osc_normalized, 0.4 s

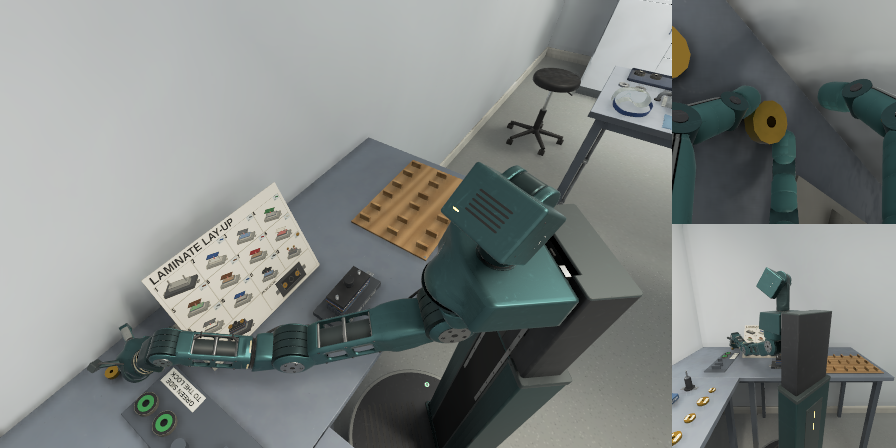R 815 -114 30, 50 -67 -55, -53 -73 42, 40, tips 0 -28 155, 31 18 153, -19 11 154. Base. Camera 331 383 934, -5 -69 -72, -100 8 -1

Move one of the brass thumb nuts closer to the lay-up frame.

[0.003, 0.003, 0.273, 0.000, 0.000, 0.000, 0.51, 0.000, 0.000, 0.000, 0.000, 0.000, 0.000, 0.000, 0.000, 0.000, 0.000, 0.000, 0.000]
